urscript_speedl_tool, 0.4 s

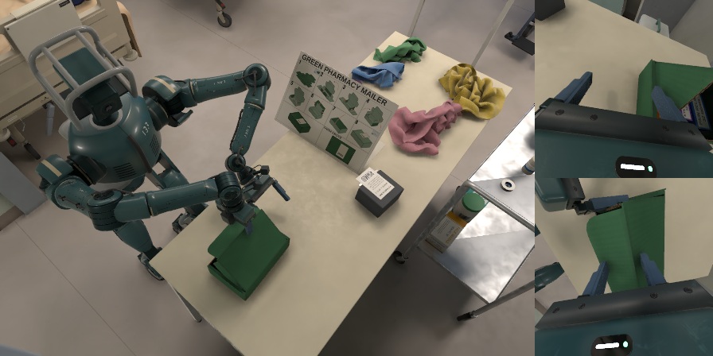R -78 1081 503, 12 99 -8, 79 -14 -60, 56. L 33 1170 606, 66 51 -55, -59 -10 -80, 104. Base. Camera 1248, 0 85 53, 100 0 0

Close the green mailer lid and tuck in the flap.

speedl(in_tool([-0.007, 0.020, 0.020, 0.00, 0.00, 0.03]), a=5) # right
rq_move(126) # right
speedl(in_tool([0.000, 0.000, 0.000, 0.00, 0.00, 0.00]), a=5) # left
rq_move(13) # left
set_base([0.000, 0.000, 0.000])
